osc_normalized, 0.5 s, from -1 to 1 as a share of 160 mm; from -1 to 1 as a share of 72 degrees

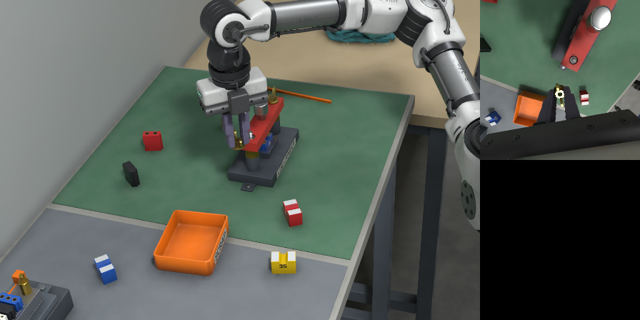R 695 -26 134, -1 -1 -100, -74 -67 1, 15. Base. Camera 167 994 932, 37 -71 -59, -91 -40 -8

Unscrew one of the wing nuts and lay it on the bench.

[-0.009, 0.128, -0.559, 0.001, 0.001, -0.152, 1.00, 0.000, 0.000, 0.000]
